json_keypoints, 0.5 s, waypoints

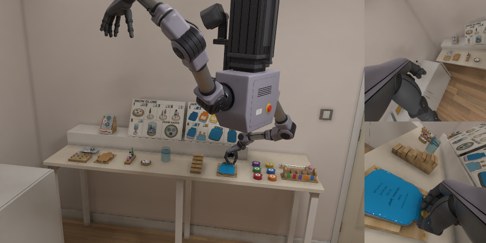R 341 -450 894, -1 -1 -100, 94 33 -2, 21, tips 15 29 124, 22 65 125, 5 65 125, -11 40 64, -27 38 58. L 293 483 1753, 0 0 -100, -100 0 0, 96, tips 15 12 123, 26 -105 124, 5 -106 125, -16 -106 122, -40 -102 103. Base. Camera -720 1244 1783, 64 -71 -29, -74 -67 2
{"right": {"points": [342.5, -448.3, 1013.8, 321.6, -456.7, 894.2, 360.2, -443.2, 893.5], "thumb": [15.1, 28.7, 124.2], "index": [22.0, 64.6, 125.2], "middle": [5.0, 64.8, 125.2], "ring": [-11.3, 39.9, 64.3], "little": [-27.1, 37.6, 58.2]}, "left": {"points": [293.3, 483.5, 1873.1, 235.1, 483.5, 1753.1, 351.1, 483.5, 1753.0], "thumb": [15.0, 12.0, 123.1], "index": [25.9, -105.4, 124.4], "middle": [5.0, -106.2, 125.3], "ring": [-16.1, -106.4, 121.7], "little": [-39.7, -102.0, 103.2]}, "base": [0.0, 0.0, 0.000]}

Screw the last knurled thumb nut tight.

{"right": {"points": [342.4, -450.0, 1015.7, 337.2, -471.2, 895.9, 346.9, -430.6, 895.5], "thumb": [15.0, 28.9, 124.3], "index": [21.9, 64.5, 125.1], "ring": [-11.4, 40.2, 65.6], "little": [-27.0, 37.5, 59.5]}, "base": [-0.2, 0.0, 0.000]}
